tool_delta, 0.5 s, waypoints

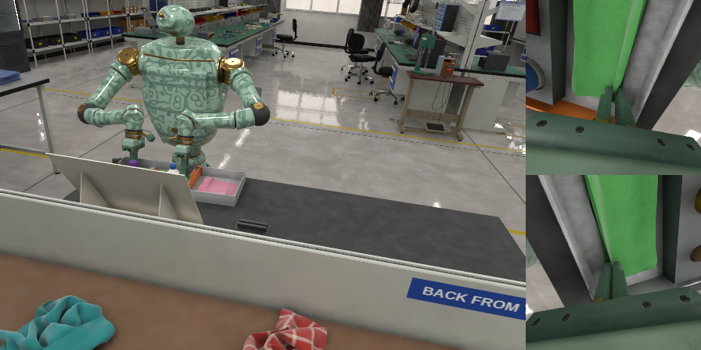R -492 705 1409, -3 98 -19, -13 -19 -97, 2. L -275 704 1375, -3 98 -19, 13 19 97, 7. Base. Camera 1531, 3 45 89, 100 -7 0

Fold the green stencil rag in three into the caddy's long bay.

R499505488500500500512 L500496488500500500515
